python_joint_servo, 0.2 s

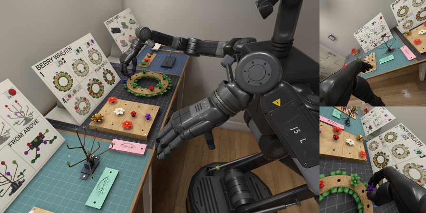R joints 70 54 -42 80 81 -75 -20, 598 -347 87, 0 0 -100, 81 58 0, 16, tips 16 30 124, 25 60 126, 7 62 125, -10 43 56, -22 41 52. L joints 101 77 -50 122 87 -100 43, 401 337 271, 0 0 -100, -100 0 0, 96, tips 15 12 123, 21 -106 124, 4 -106 125, -13 -107 122, -28 -104 102. Torso joints 196. Base. Camera 480 663 633, -4 -80 -61, -100 4 2
right.servo_j([1.225, 0.934, -0.733, 1.395, 1.407, -1.315, -0.343])
right.gripper.move(0.016)
right.move_thumb(0.016, 0.030, 0.124)
right.move_index(0.025, 0.060, 0.126)
right.move_middle(0.007, 0.062, 0.125)
right.move_ring(-0.010, 0.043, 0.056)
right.move_little(-0.022, 0.041, 0.052)
left.servo_j([1.767, 1.341, -0.868, 2.133, 1.527, -1.743, 0.742])
left.gripper.move(0.096)
left.move_thumb(0.015, 0.012, 0.123)
left.move_index(0.021, -0.106, 0.124)
left.move_middle(0.004, -0.106, 0.125)
left.move_ring(-0.013, -0.107, 0.122)
left.move_little(-0.028, -0.104, 0.102)
torso.move(0.196)
base.move(0.000, 0.000, 0.000)

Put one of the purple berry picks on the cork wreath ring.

right.servo_j([1.220, 0.934, -0.733, 1.396, 1.405, -1.311, -0.343])
right.gripper.move(0.001)
right.move_thumb(0.018, 0.038, 0.122)
right.move_index(0.023, 0.054, 0.124)
right.move_middle(0.007, 0.061, 0.124)
right.move_little(-0.021, 0.040, 0.052)
